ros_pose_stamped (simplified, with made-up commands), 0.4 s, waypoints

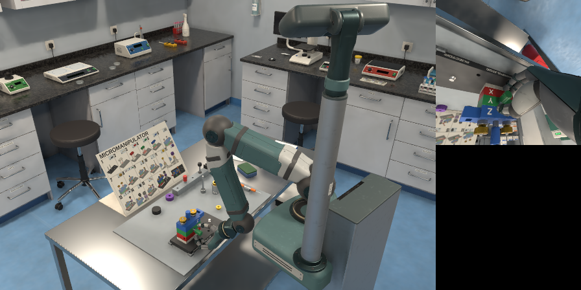R 453 139 77, 99 8 -13, -15 40 -90, 32, tips 15 23 124, 24 71 125, 6 71 125. Base. Camera -471 874 1125, 65 -58 -49, -67 -74 0
pose: {position: {x: 0.4527, y: 0.1388, z: 0.0772}, orientation: {x: -0.432, y: 0.614, z: -0.335, w: 0.569}}
gripper: {position: 0.0324}
thumb: {thumb_x: 0.0148, thumb_y: 0.0232, thumb_z: 0.1241}
index: {index_x: 0.0239, index_y: 0.0706, index_z: 0.1250}
middle: {middle_x: 0.0064, middle_y: 0.0705, middle_z: 0.1248}
base: {forward: 0.0000, left: 0.0000, turn_left: 0.000}

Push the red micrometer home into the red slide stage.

pose: {position: {x: 0.4261, y: 0.1315, z: 0.0964}, orientation: {x: -0.410, y: 0.602, z: -0.335, w: 0.598}}
gripper: {position: 0.0323}
thumb: {thumb_x: 0.0150, thumb_y: 0.0224, thumb_z: 0.1241}
index: {index_x: 0.0239, index_y: 0.0703, index_z: 0.1250}
middle: {middle_x: 0.0064, middle_y: 0.0702, middle_z: 0.1248}
